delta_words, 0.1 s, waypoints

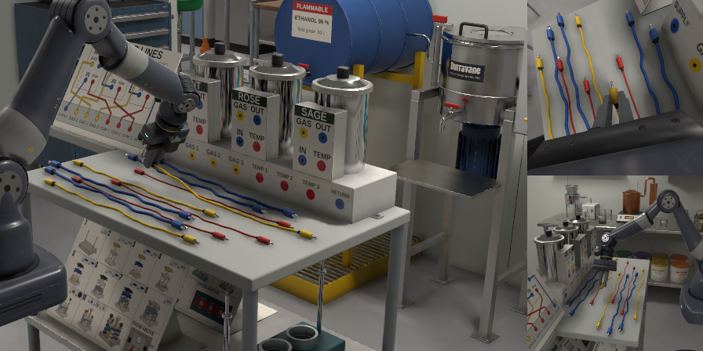R -257 643 1989, -37 85 38, 72 0 69, 13. Base. Camera 703, 1 32 95, 100 -2 0

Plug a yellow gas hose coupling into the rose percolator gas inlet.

R right 11 up 41 near 14 cw 8 close 13 B501500500
